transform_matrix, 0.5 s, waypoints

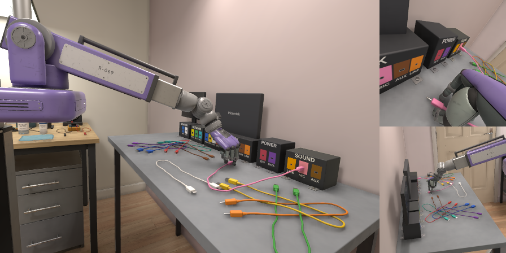R 673 -116 14, 17 15 -97, 50 -87 -4, 4, tips 15 31 122, 15 64 123, 6 36 87, -9 32 78, -18 32 70. Base. Camera 262 -756 248, 35 93 -14, 94 -34 5
matrix: 0.849 0.500 0.173 0.673 0.480 -0.865 0.146 -0.116 0.222 -0.041 -0.974 0.014; gripper: 0.004; thumb: 0.015 0.031 0.122; index: 0.015 0.064 0.123; middle: 0.006 0.036 0.087; ring: -0.009 0.032 0.078; little: -0.018 0.032 0.070
base: 0.000 0.000 0.000

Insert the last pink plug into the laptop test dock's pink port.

matrix: 0.850 0.499 0.171 0.672 0.479 -0.866 0.145 -0.116 0.220 -0.041 -0.975 0.013; gripper: 0.000; thumb: 0.015 0.038 0.122; middle: 0.006 0.036 0.086; ring: -0.009 0.031 0.077; little: -0.018 0.033 0.071
